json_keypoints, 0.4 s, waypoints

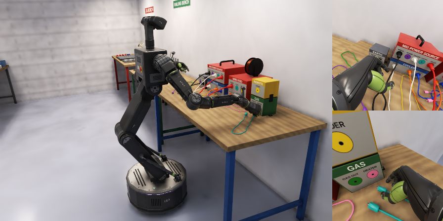R 622 -423 836, 45 50 -74, 73 -68 -1, 18, tips 15 23 125, 15 70 126, 6 44 75, -10 40 67, -22 39 60. L 461 353 1022, 42 -66 -62, -85 -53 -1, 19, tips 14 -23 124, 15 -70 125, 6 -44 74, -10 -40 66, -21 -39 60. Base. Camera -471 -1698 1457, 31 89 -34, 94 -34 -5
{"right": {"points": [568.0, -482.2, 925.3, 607.6, -409.6, 836.3, 635.7, -435.7, 835.8], "thumb": [15.3, 23.3, 124.6], "index": [15.1, 69.9, 125.7], "middle": [6.4, 43.6, 74.6], "ring": [-10.0, 40.1, 66.5], "little": [-21.6, 38.8, 59.9]}, "left": {"points": [410.1, 432.1, 1096.2, 444.2, 342.5, 1021.5, 477.1, 363.1, 1021.8], "thumb": [14.4, -23.2, 124.4], "index": [15.0, -70.3, 125.4], "middle": [6.3, -43.6, 74.2], "ring": [-9.9, -40.4, 66.0], "little": [-21.3, -38.8, 59.9]}, "base": [0.0, 0.0, 0.000]}

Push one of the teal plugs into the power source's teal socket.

{"right": {"points": [567.5, -480.4, 924.6, 614.6, -414.5, 835.4, 630.6, -430.1, 835.1], "thumb": [16.3, 37.3, 121.6], "index": [17.1, 55.8, 122.7], "middle": [6.4, 43.6, 71.6], "ring": [-10.0, 40.1, 63.5], "little": [-20.6, 39.9, 58.0]}, "left": {"points": [410.4, 431.1, 1095.4, 444.4, 341.4, 1020.7, 477.6, 362.2, 1021.0], "thumb": [15.2, -23.4, 124.4], "index": [15.3, -70.0, 125.4], "middle": [6.2, -43.6, 74.3], "ring": [-9.9, -40.4, 66.2], "little": [-21.1, -38.9, 59.9]}}
